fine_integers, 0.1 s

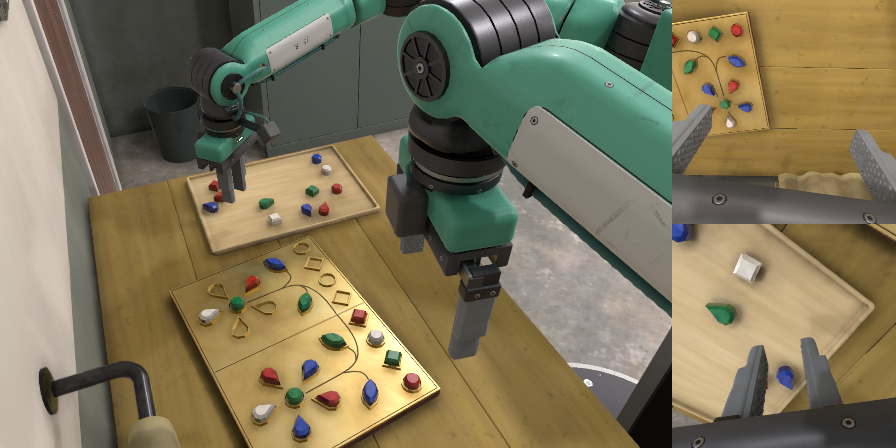R 689 -369 877, 0 0 -100, 58 81 0, 27. L 537 127 1115, 0 0 -100, 0 100 0, 110. Camera 692 427 1465, -17 -74 -65, -97 22 0
68864,-36941,87731,9590,29904,48,2716,53672,12749,111474,22,-31391,-19,11000

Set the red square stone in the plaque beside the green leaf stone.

70676,-42527,87497,9412,29993,-10,2716,53652,12731,111479,21,-31400,-16,11000
